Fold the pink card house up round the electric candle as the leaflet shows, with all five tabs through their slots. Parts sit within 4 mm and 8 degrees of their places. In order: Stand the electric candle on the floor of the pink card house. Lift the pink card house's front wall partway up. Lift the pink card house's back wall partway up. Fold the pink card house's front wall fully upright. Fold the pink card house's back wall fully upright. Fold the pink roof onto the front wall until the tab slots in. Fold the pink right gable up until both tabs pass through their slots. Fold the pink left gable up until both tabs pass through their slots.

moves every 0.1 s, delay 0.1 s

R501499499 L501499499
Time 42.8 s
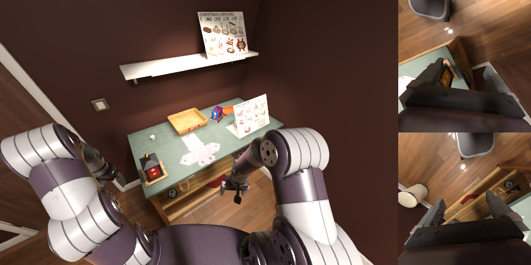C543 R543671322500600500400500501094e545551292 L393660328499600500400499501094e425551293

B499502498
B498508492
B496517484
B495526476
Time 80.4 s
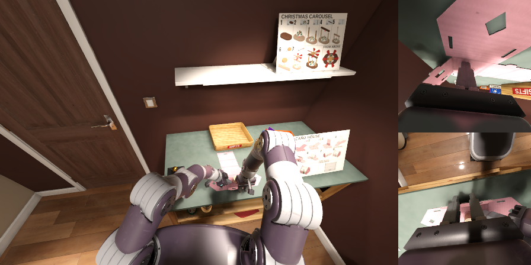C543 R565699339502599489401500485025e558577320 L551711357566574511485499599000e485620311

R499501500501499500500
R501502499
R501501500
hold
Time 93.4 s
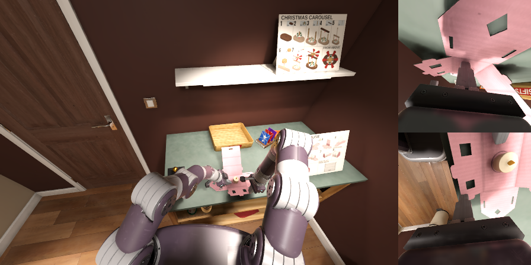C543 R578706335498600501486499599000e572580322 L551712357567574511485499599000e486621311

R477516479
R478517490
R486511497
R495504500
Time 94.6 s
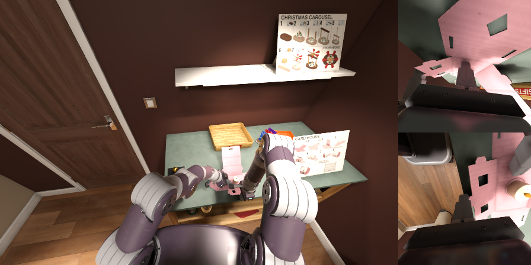C543 R566708333500600500487500599000e563581326 L551712357567574511485499599000e486621311

R498489516
R498493513
R497495512500500500500
R498495514
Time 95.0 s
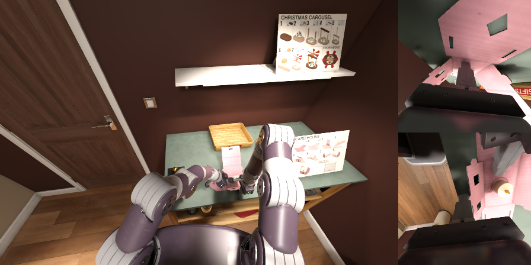C543 R565704338499600500487500599000e562577329 L551712357567574511485499599000e486621311

R499494518
R498494520
R498497518
R498501514
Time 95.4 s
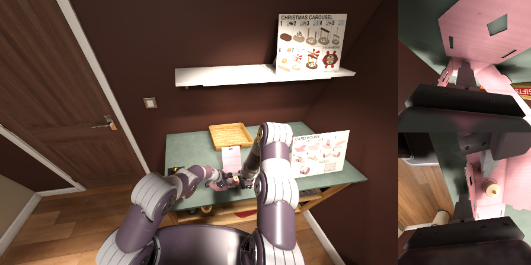C543 R564701345500600500487500599000e560576329 L551712357567574511485499599000e486621311

R499504510
R499505506
R500505503
R500506501
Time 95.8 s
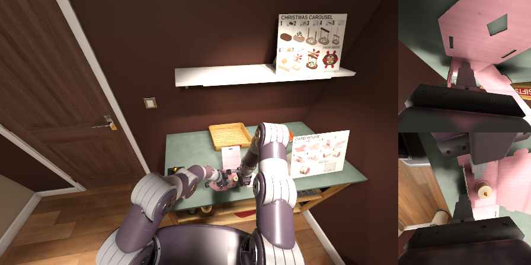C543 R564703348500600500487500599000e560579330 L551712357567574511485499599000e486621311

R500506500
R500507499
R499509498
R499511498
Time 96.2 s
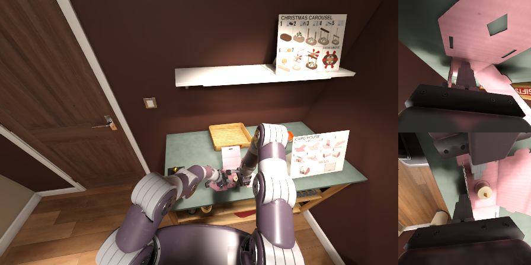C543 R564704349500600501487499599000e560579331 L551712358567574511485499599000e486621311

hold
hold
L497507496
L495500497
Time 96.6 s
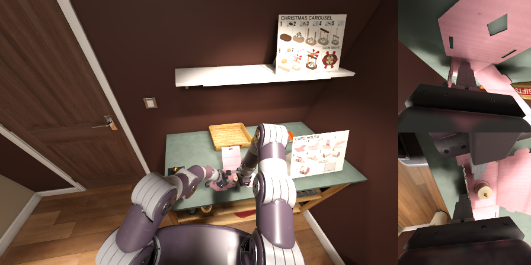C543 R564704349500600502487498599000e560579331 L551712358567574511485498599000e486621311

L487488498
L479477501499500501525
L477478507500502500500
L478487513500504500540
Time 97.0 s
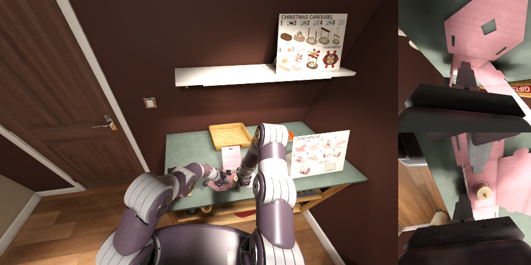C543 R564704349500600501487499599000e560579330 L545706357565575510485500599025e482613311

L484496518499506501534
L489503520499507501540
L491506521500507500535
L491506519500507500500
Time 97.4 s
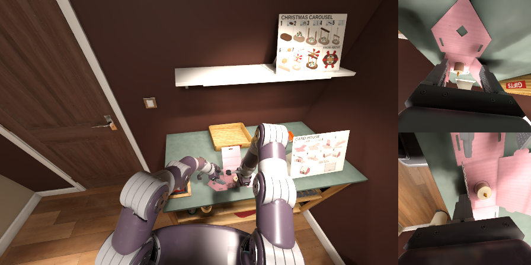C543 R564704348500600501487499599000e560579330 L538705364565576504495500600094e479616318

L494504511
L498502504
hold
hold
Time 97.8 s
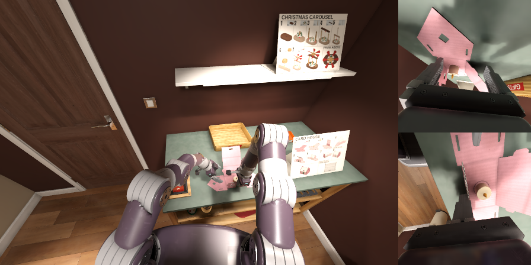C543 R564704348500600501487499599000e560579330 L536707369565576500499500600094e478618320

hold
hold
hold
L501500501
hold
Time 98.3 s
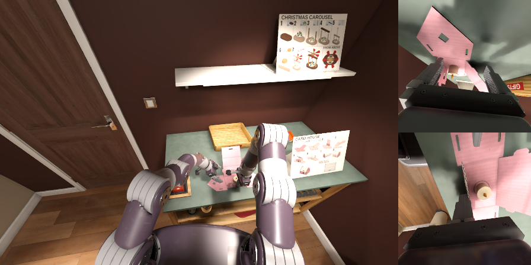C543 R564704349500600501487499599000e560579330 L536707369565576501499500600094e478618320

hold
hold
L505506500
L510511500
L511512498
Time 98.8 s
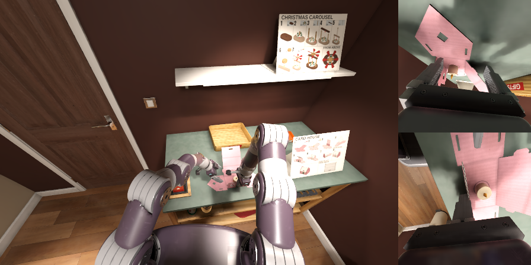C543 R564704349500600501487499599000e560579330 L538709369565576500499500600094e480621321

L509509495
L506504490
L503501486
L502500485
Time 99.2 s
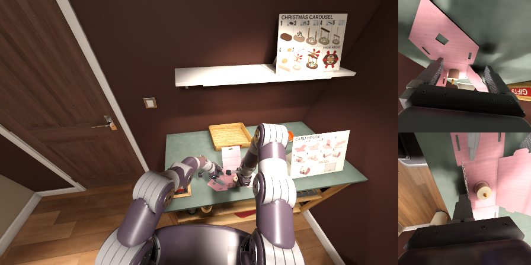C543 R564704349500600501487499599000e560579330 L541712366565576501499500600094e481622319

L502501485
L503501487
L503500490500499500500
L504500494500494500500
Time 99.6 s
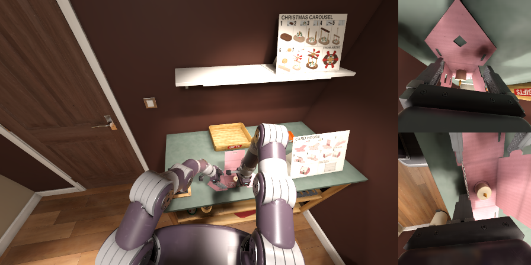C543 R564704349500600501487499599000e560579330 L542712360566576501499500600094e482620315

L505501497500489500492
R500510495 L503501499500491500500
R500510494 L501501500
hold
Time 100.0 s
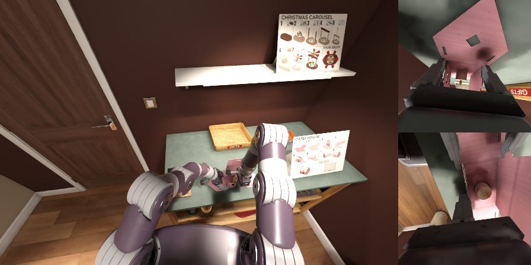C543 R564704348500600502487498599000e560579330 L544712359565575509487499599086e482619312

hold
hold
hold
R500507497
R500503498
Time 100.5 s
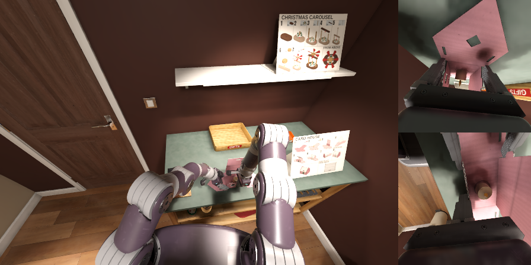C543 R564704348500600502487498599000e560579330 L544712359565575509487500599086e482619312

R501501498
R501496498
R502483499
R503468501 L500500499
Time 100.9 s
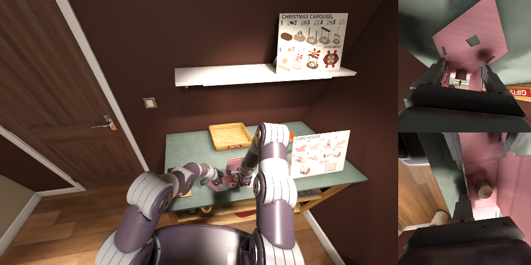C543 R564700347500600500487500599000e560576328 L543712358565575509487500599086e482619311

R506458503 L499501499
R508454507500500500510 L499502498
R508454510 L499504498
R508455513499500500521 L498506497
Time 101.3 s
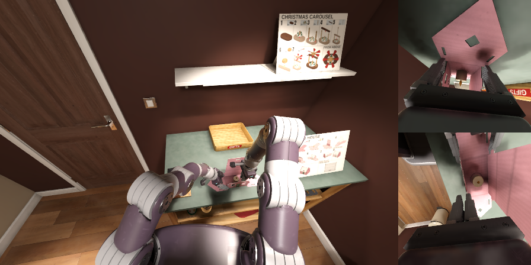C543 R568682350500600501487499599010e560562319 L544712359565575509487500599086e482619312

R507455516 L498508497
R505457519499500500514 L498510496
R503464525
R501473531
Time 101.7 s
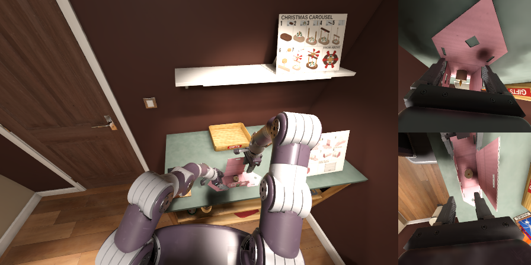C543 R570664359500600500487500599044e559556313 L544712359566574509487500599086e482620312

R498487535
R496499534
R496503521
R498501507 L498510496
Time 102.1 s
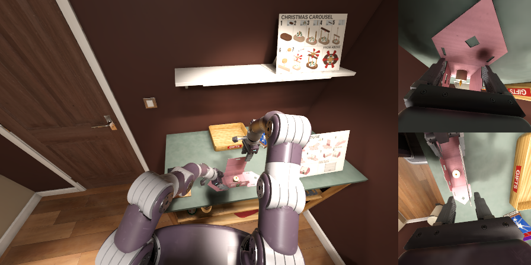C543 R570661372500600499487501599044e558562318 L544712359566574509487500599086e482620312

R499500501
hold
R500502500
R501511501500499500500
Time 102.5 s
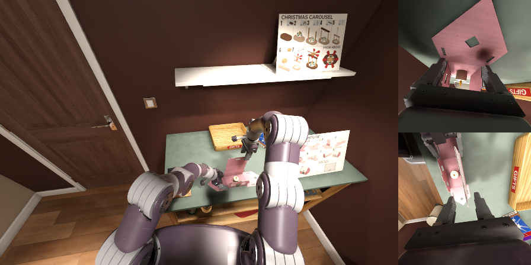C543 R570661372500600500487500599044e558562319 L544712359566574509487500599086e482620312

R502519503
R502519502500499500500
R501513501500499499500
R500506500
